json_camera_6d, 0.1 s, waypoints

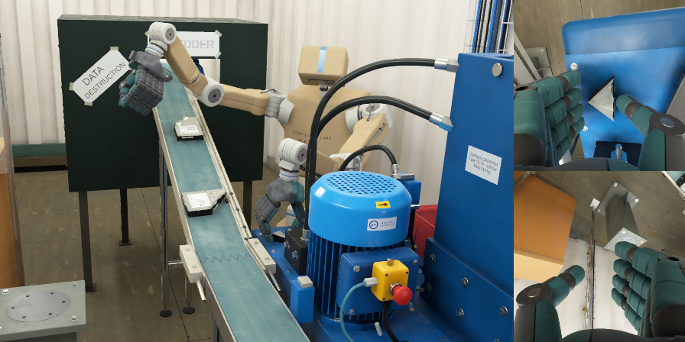R -425 -234 1895, -38 92 -14, 74 20 -64, 45, tips 0 -38 181, 43 33 184, 14 33 184, -14 33 184, -43 33 184. L 70 193 1795, -16 95 27, 96 9 26, 54, tips 0 42 180, 43 -38 184, 14 -38 184, -14 -38 184, -43 -38 184. Camera 742, 3 -96 -29
{"right": {"position": [-0.425, -0.234, 1.895], "rotation": [0.560, 0.348, 0.752, 0.738, 0.203, -0.644], "gripper": 0.045, "thumb": [0.000, -0.038, 0.181], "index": [0.043, 0.033, 0.184], "middle": [0.014, 0.033, 0.184], "ring": [-0.014, 0.033, 0.184], "little": [-0.043, 0.033, 0.184]}, "left": {"position": [0.070, 0.193, 1.795], "rotation": [-0.223, -0.297, 0.929, 0.961, 0.091, 0.260], "gripper": 0.054, "thumb": [0.000, 0.042, 0.180], "index": [0.043, -0.038, 0.184], "middle": [0.014, -0.038, 0.184], "ring": [-0.014, -0.038, 0.184], "little": [-0.043, -0.038, 0.184]}}

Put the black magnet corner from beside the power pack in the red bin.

{"right": {"position": [-0.426, -0.235, 1.895], "rotation": [0.560, 0.349, 0.751, 0.738, 0.202, -0.644], "gripper": 0.045, "thumb": [0.000, -0.037, 0.181], "index": [0.043, 0.033, 0.184], "middle": [0.014, 0.034, 0.184], "ring": [-0.014, 0.034, 0.184], "little": [-0.043, 0.034, 0.184]}, "left": {"position": [0.070, 0.192, 1.795], "rotation": [-0.217, -0.296, 0.930, 0.962, 0.094, 0.255], "gripper": 0.054, "thumb": [0.000, 0.042, 0.180], "index": [0.043, -0.038, 0.184], "middle": [0.014, -0.038, 0.184], "ring": [-0.014, -0.038, 0.184], "little": [-0.043, -0.038, 0.184]}}
